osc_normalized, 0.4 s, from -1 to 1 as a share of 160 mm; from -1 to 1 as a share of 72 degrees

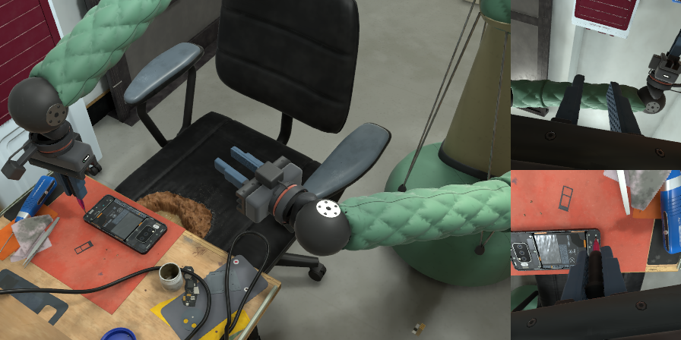R 995 -628 93, 0 0 -100, 20 -98 0, 15. L 843 -376 180, -20 -98 0, 98 -20 0, 28. Camera 1323 -9 817, -56 -37 -74, -54 84 -1

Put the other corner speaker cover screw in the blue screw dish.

[-0.002, 0.005, -0.031, 0.000, 0.000, 0.000, 1.00, 0.000, 0.001, 0.000, 0.000, 0.000, 0.000, 0.49]
